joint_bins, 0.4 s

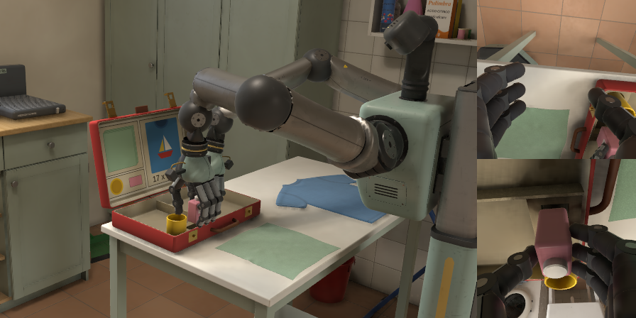R joints 115 -14 -121 71 -43 32 12, 543 209 100, 3 28 -96, -100 7 -2, 29, tips 0 -25 145, 23 21 147, 0 21 147, -23 21 147. L joints 155 66 -147 119 -84 22 -51, 416 409 162, 0 -1 -100, 100 -5 0, 67, tips 0 43 145, 23 -41 147, 0 -41 147, -23 -41 147. Torso joints 616. Base. Camera -326 1386 662, 52 -81 -28, -83 -55 6

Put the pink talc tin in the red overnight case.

124 125 126 125 129 126 128 30 128 128 128 128 128 128 128 128 128 128 128 128 128 128 128 128 128 128 128 136 128 128 128 128 128 128 128 128 128 128 128 128 128 128 128 128
